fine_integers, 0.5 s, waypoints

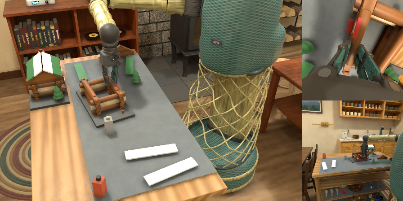R 681 -271 104, 6 -3 -100, 92 -38 7, 23. Base. Camera 1498 678 851, -62 -53 -57, -65 76 -1
68140,-27094,10363,25605,17205,587,2255,0,0,0

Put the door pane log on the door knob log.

68093,-27072,10225,25612,17210,594,3570,12,0,1
